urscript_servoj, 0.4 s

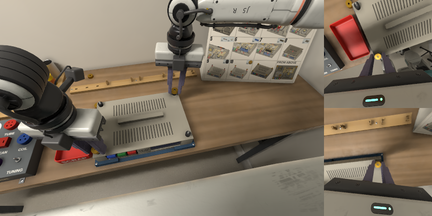R joints 100 30 -101 95 -82 83 -102, 476 -118 85, 0 0 -100, -24 -97 0, 23. L joints 113 43 -110 136 -81 75 -102, 299 147 85, 0 0 -100, -20 -98 0, 31. Torso joints 326. Base. Head -10 55. Camera 141 -13 464, 56 -10 -82, -17 -99 0
servoj([1.7509, 0.5175, -1.7678, 1.6539, -1.4250, 1.4496, -1.7884]) # right
rq_move(209) # right
servoj([1.9719, 0.7436, -1.9259, 2.3737, -1.4195, 1.3129, -1.7836]) # left
rq_move(193) # left
set_torso([0.326])
set_base([0.000, 0.000, 0.0000])
set_head([-0.1729, 0.9611])

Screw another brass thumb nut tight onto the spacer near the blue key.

servoj([1.7683, 0.5126, -1.7904, 1.6493, -1.4030, 1.4382, -0.9500]) # right
rq_move(254) # right
servoj([2.0080, 0.7335, -1.9584, 2.3703, -1.4014, 1.2893, -0.9500]) # left
